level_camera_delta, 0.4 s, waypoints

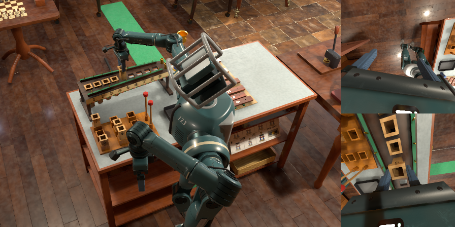R -246 1335 1677, 0 100 -2, -46 2 89, 41. L -78 1066 756, 0 100 0, -9 0 100, 110. Base. Camera 1577, 2 71 70, 100 -2 0

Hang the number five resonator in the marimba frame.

R500556500500500500492 L500500500 B500500500
